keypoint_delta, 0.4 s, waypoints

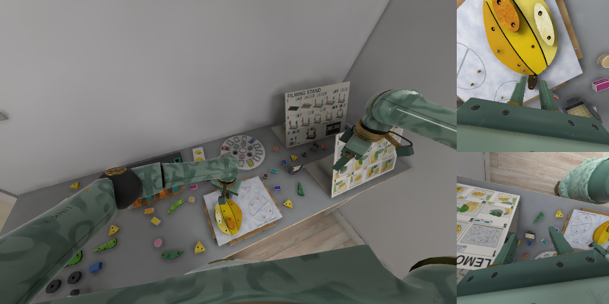R 382 413 308, 0 100 0, -70 0 -71, 64. L -6 623 283, 0 100 0, -92 0 39, 27. Base. Head -8 50. Camera 668, 0 77 64, 100 0 0

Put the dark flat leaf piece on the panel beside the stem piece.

R517456530475501518527501483 L463453489499501501499501500 B500500500
